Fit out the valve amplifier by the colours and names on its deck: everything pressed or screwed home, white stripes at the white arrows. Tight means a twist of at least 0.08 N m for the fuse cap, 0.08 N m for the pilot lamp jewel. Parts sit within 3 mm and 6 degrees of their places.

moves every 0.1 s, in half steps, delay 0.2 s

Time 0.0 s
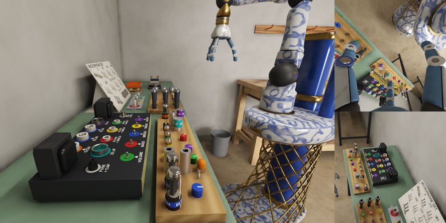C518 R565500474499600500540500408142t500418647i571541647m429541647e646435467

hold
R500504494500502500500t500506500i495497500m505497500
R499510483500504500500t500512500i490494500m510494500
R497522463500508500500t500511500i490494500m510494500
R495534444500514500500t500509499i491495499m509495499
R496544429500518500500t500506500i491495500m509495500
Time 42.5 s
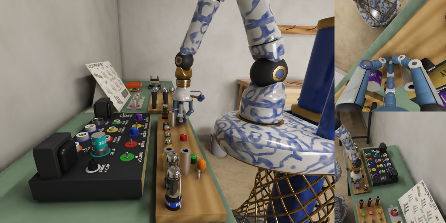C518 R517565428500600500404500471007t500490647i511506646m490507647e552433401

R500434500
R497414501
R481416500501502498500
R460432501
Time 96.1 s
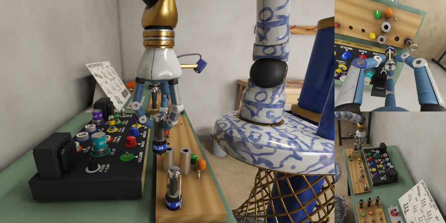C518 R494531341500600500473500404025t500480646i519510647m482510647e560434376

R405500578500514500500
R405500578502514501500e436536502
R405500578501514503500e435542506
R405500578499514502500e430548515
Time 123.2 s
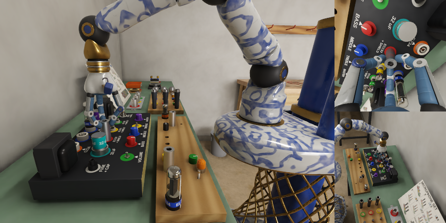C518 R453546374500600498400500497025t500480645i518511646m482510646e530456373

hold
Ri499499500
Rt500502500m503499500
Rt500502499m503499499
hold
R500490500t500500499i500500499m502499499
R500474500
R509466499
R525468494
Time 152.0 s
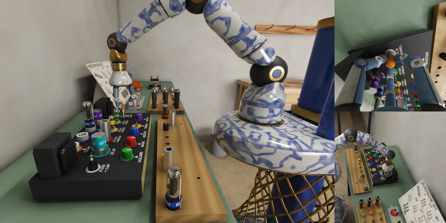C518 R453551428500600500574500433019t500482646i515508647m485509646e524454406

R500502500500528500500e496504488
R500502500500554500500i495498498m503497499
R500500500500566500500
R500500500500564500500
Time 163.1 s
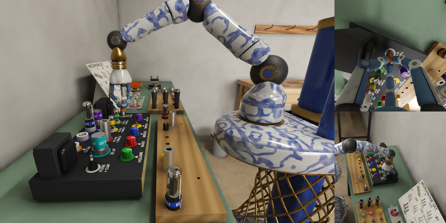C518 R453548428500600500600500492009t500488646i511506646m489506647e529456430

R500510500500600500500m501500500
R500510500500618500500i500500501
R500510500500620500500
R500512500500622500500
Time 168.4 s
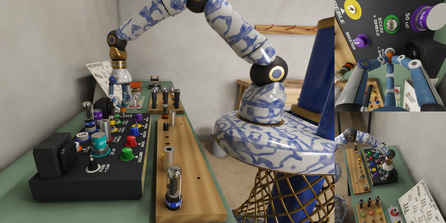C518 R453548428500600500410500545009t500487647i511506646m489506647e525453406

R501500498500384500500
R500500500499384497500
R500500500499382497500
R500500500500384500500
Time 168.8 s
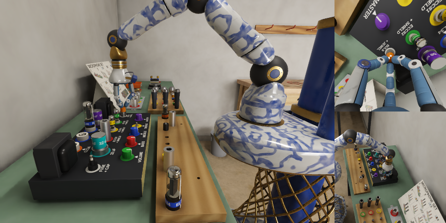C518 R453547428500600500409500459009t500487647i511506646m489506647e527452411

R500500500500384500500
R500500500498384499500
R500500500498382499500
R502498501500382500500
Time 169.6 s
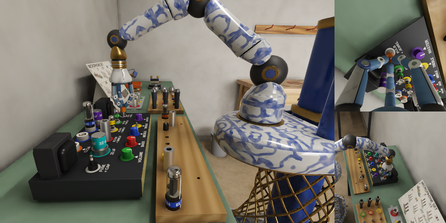C518 R453547428500600500559500419009t500487647i511506646m489506647e529454423

R500502500500392500500
R500510500500432500500e500514527
R500518500500476500500e497514522
hold
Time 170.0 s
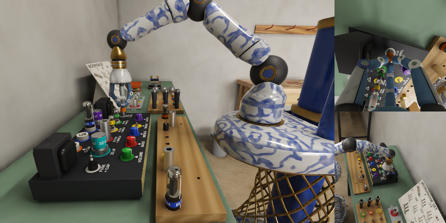C518 R453548428500600500599500487009t500487647i511506646m489506647e529455429

R500512500
Ri500500501
Rm500501501
R498512499498508499500
R498512499500550500500t500501500
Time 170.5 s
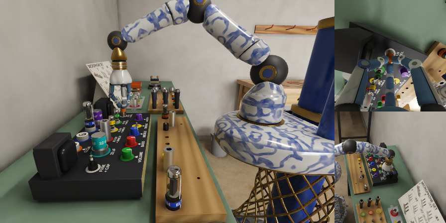C518 R453548428500600500600500491009t500487647i511506646m489505646e529457432

R500512500500594500500i500500501m500501501
R500512500500614500500
R500512500500616500500m500501501
R500512500500620500500
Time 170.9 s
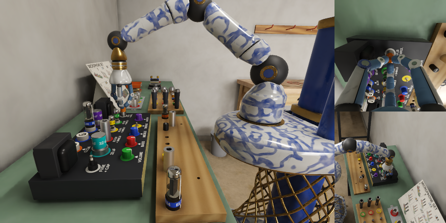C518 R453548428500600500586500449009t500487647i511505646m489506646e529456429

R500512500500620500500i500502502
R500514500500620500500
R500514500501618498500
R500514500501618498500
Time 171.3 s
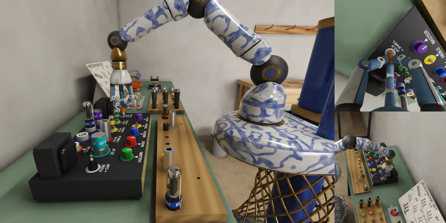C518 R453548428499600500516500401009t500487647i511505647m490506647e528454424

R500514500502618501500i500503501
R500514500502618501500
R499514502500618500500
R499514502500618500500
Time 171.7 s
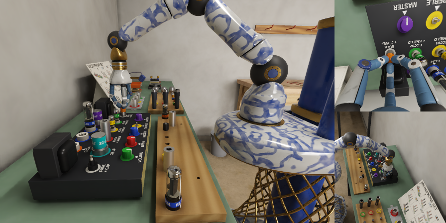C518 R453548428499600500434500425009t500487647i511505647m489506647e527453418

R500514500501618498500
R498514499501620498500t500501499
R498514499500620500500
R500514500502618501500i500503501m500502500
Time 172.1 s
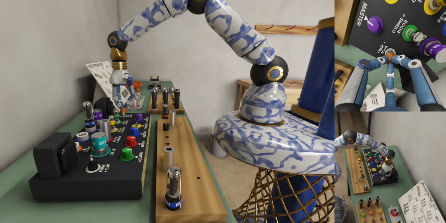C518 R453549428500600500401500513009t500487647i511506646m489506647e526453410

R500514500501620498500i500504502
R500514500501620498500t500501500
R499514502500618500500m500501501
R499512502500620500500
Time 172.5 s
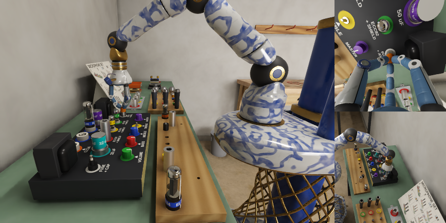C518 R453549428500600500437500577009t500488646i511506647m489507646e525454406

R499512502501618498500
R500514500501620498500
R500514500502620501500m500501501
R500514500502618501500
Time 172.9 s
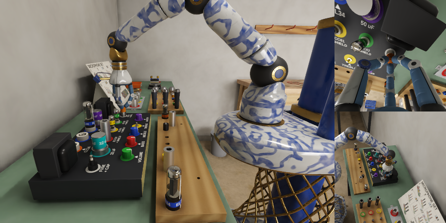C518 R453549428500600500530500595009t500488646i511506647m489507646e523456399

R499512502500620500500
R499512502500618500500i497503500m499497501
R499510502501612498500t500501500i496502499
R500508500501572498500i495501498
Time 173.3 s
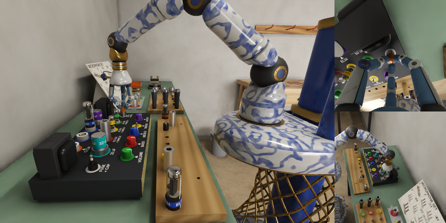C518 R453549428500600500592501539013t500486647i514508649m490511647e521458393

R498508499i495500497
Rt500503499i494499497m499494499
Ri494498497m500493499
R499506502t500501499i496499497m497493498
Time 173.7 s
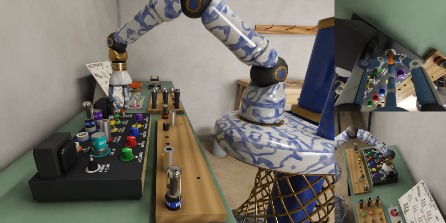C518 R453550428500600500600500510014t500486647i514509648m489510648e520460391

R499496502t500494499i501502497m491496498
R499488502501496503500t500490499i504504497m488498498
R499488502500464506500t500490499i506504498m491502499
R502492501501428509500t500495500i506502501m497505500
R502498501503410509500t500500501i504500502m501504501
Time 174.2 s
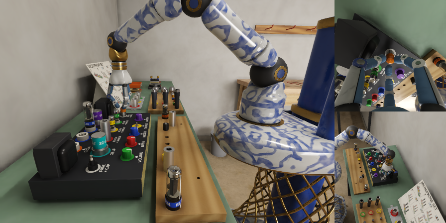C518 R453548428498600500598502521028t500477646i516512645m479507646e522458392

R503498499505406510500m502503501
R503498499505406510500
R500498500507406511500
R500498500510406509500
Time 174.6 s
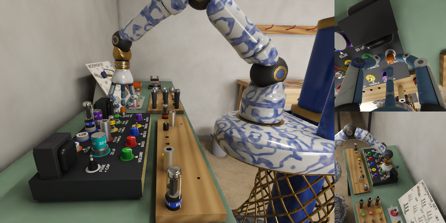C518 R453548428491600500562506578031t500477647i521512647m479511647e526452396

R502500501510412509500
R502510501506446506500
R502522501
R500528500
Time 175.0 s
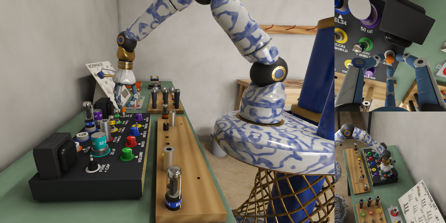C518 R453548428484599499507502600031t500477647i521512647m480512647e530448401

R500524500
R500514500
hold
hold
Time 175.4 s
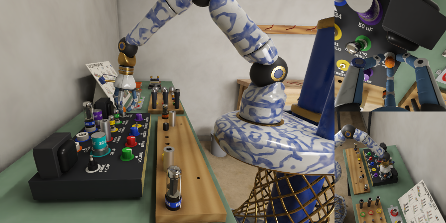C518 R453553428485599499507502600031t500477647i521512647m480512647e528450401

R500500500
Rt500503500i498499500m503499500
Rt500506500i496498500m505497500
Ri496498500
Rt500506500i496497500m505497500
Rt500501500i496497500m501500500
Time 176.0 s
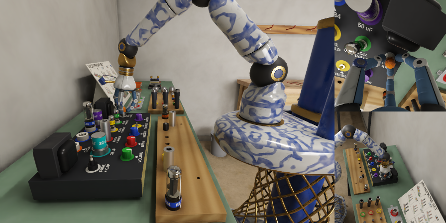C518 R453553428485599499507502600024t500481647i518511647m483510647e528450401

Ri496497500
R500500500t500503498i498499499m503498498
Rt500512495i489494494m514491493
Rt500519491i481489488m522487487
Ri480488487m522487487
hold
Rt500517491
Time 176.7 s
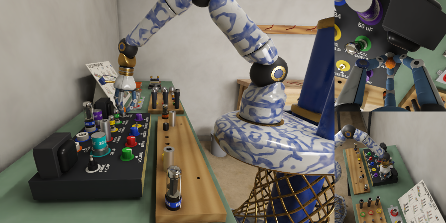C518 R453553428485599499507502600017t500484647i514508646m486509646e528450401

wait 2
R500500500494538500500
R500500500489576501500
R499498502487590500500
R497498501487584500500t500519490i475490485m519482486
R497498501491554501500t500522488i471490482m520480484
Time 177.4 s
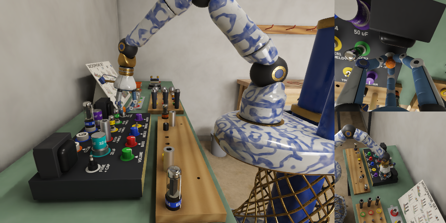C518 R453554428485599499534506594017t500484647i516506646m488511646e527451399

R499498502497520501500t500524486i468491479m521476481
Rt500522488i471494482m518476483
Rt500524486i468494480m520473481
hold
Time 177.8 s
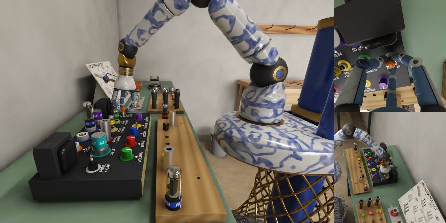C518 R453553428485599499568511572016t500485646i516503646m490513646e527452396

Ri468495480m519472480
Rt501524486i468496480m519471480
hold
hold
R502498501497518501500t501524486i468496480m519470480
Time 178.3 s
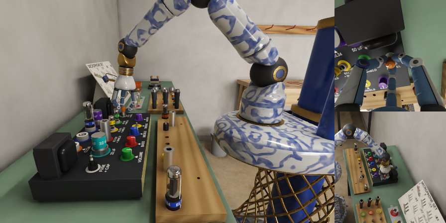C518 R453553428485599500568511573016t500485647i515504646m489513646e527452396

R502498501495534503500
R502498501496526501500t501524486i467497480m519469479
hold
Rt501524486i466500480m517468480
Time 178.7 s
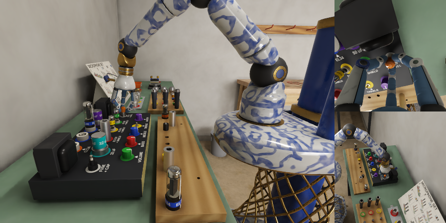C518 R453553428485599499578512562016t500484647i516503646m489512646e526452395

Rt501524486
R500500500499504504500t501524486i466501481m516467480
R500500500497520503500t502524486
R502500501497532503500t502524486i466502481
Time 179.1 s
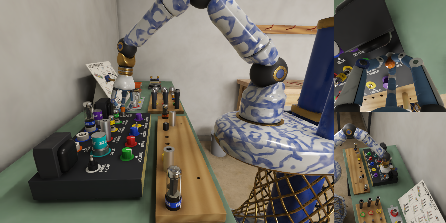C518 R453553428486599499578512561016t500484647i515503646m489512646e526453395

R500500500497524503500t502524486i466501480
Rt502525485i468495480
Rt502525485i476487482m516472482
Rt501526484i503487501m517490489
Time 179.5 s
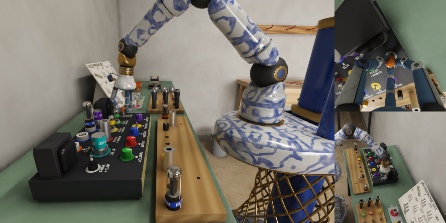C518 R454553427485599499586514548014t500484647i499516641m487505645e526453394

R504498508502502501500t500521488i504487502m522501490
Rt500515492i509490505m516504494
Rt500501497i520497510m501512501
Rt500492500i530503514m490517506
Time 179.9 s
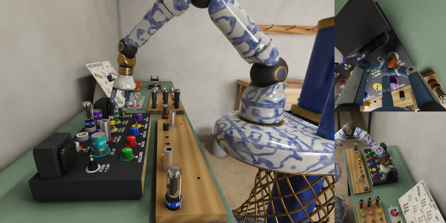C518 R453553427484599499587514547012t500488646i486509632m492490640e526453393

R501500509t500491500i534505515m487520507
Rt500492500i538505514
Rt500496500i539504513m497509502
Rt500499500i529502506m500503500
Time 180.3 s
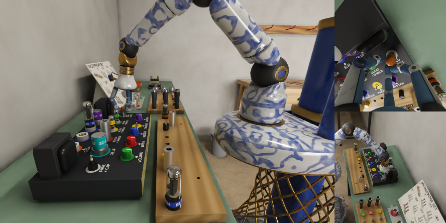C518 R454553427484599500587514547019t500479646i497513638m482506646e527452393

Rt500501501i504498501
Ri492496499
Rt500501500i488496498
hold
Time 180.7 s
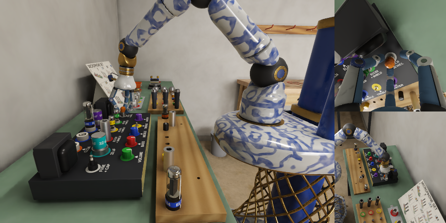C518 R453553428484599500587514547035t500477647i529514649m481511646e526453394

hold
hold
R500484500t500497500i502501499m497502500
R502466501t500495500i504502500m496503500
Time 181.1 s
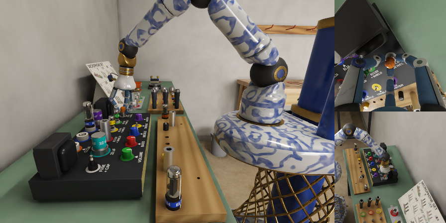C518 R453553428484599500587514547028t500478646i520511647m481511646e526453394

R513440500
R528424497499500497500m498501500
R559430494500500494500i501501500e552456488
R584450494501502492500e566452486
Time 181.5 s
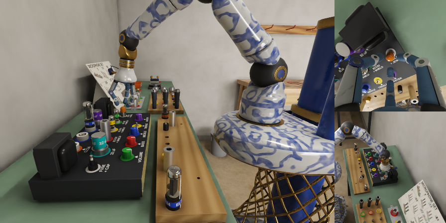C518 R456542428485599499587514547037t500473647i523513647m477513646e532447393

R602474491499502489500
R614492491499500489500
R617506490500500487500
R615518489500500487500
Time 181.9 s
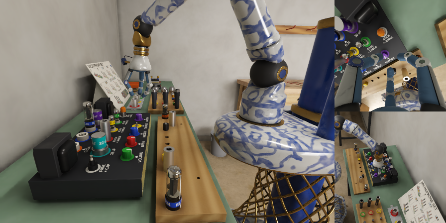C518 R477535426490600500588509546037t500473646i523513647m477513646e548436392

R609542489500502487500
R600562491499502489500
R574558493501500492500
R544540495
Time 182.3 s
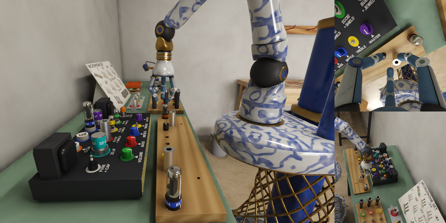C518 R501543424497600500589503545037t500473646i523513647m477513646e560431394

R521522499501500496500
hold
hold
hold
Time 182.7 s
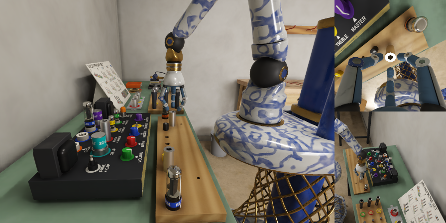C518 R507549424500600500589500546037t500473646i523513647m477513646e560431394

hold
R500500500
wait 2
R496506501
R493514502
R495520503
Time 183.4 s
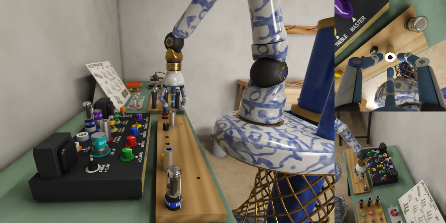C518 R507549424500600500589500546037t500473646i523513647m477513646e559431394

R499520502
R500518500
R500514500
R500508500
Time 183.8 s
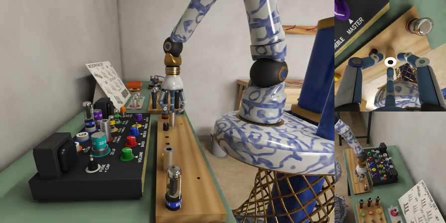C518 R506553424500600500589500546037t500473646i523513647m477513646e555433393

hold
hold
Rt500503500i497498500m502499500
Rt500505500i495497500m504498500
hold
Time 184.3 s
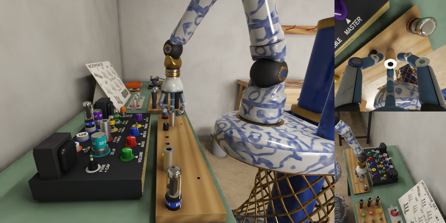C518 R506555424500600500589500546037t500473646i523513647m477513646e554433393

Rt500505500i495497500m504498500
Rt500505500i495497500m504498500
Rt500505500i495497500m504498500
Rt500501499i497498498m503498499
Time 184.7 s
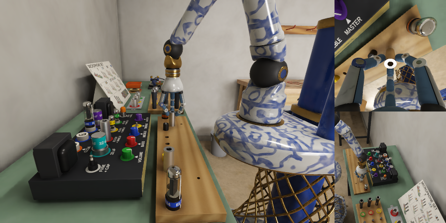C518 R506555424500600500589500546026t500480647i518510647m481511647e554433393

Rt500502498i496498497m504498497
hold
Rm503499498
hold
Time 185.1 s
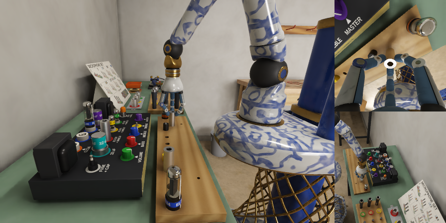C518 R506555424500600500589500546025t500480646i517510646m482510646e554433393

hold
R500484500
R498466499
R489440496498496499500
R471420493498492499500
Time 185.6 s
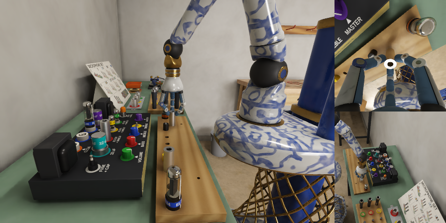C518 R506553424500600500589500546025t500480646i517510646m481511646e555433393

R442412485500484500500
R413418478500476500500
R392438471501472498500
R382464468500470500500
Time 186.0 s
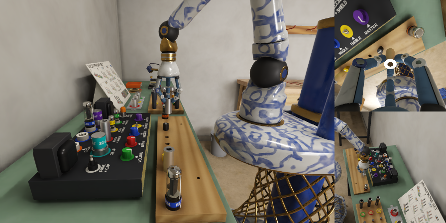C518 R497535422500600500584500554025t500480646i517510646m481511646e560431393

R380484467500468500500
R380496469500466500500
R388504470499468502500
R397506473497472503500
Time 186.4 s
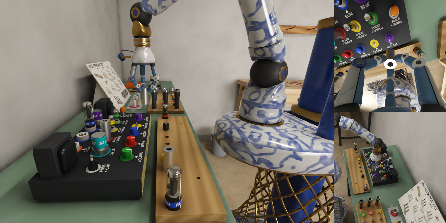C518 R472528415501600501570499571025t500480646i517510646m481511646e542441388

R425508480497480501500
R452512486499488502500
R477510494499494502500
hold
